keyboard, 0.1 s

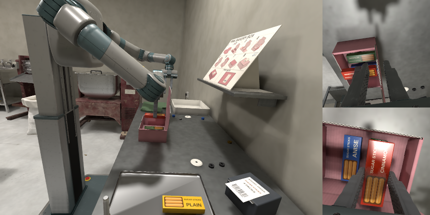R -20 341 976, 0 100 0, 0 0 100, 47. L 61 213 1132, -2 91 -42, 100 2 0, 30. Base. Camera 461, 2 28 96, 100 -6 0

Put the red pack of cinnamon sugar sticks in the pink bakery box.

R> f7 x4
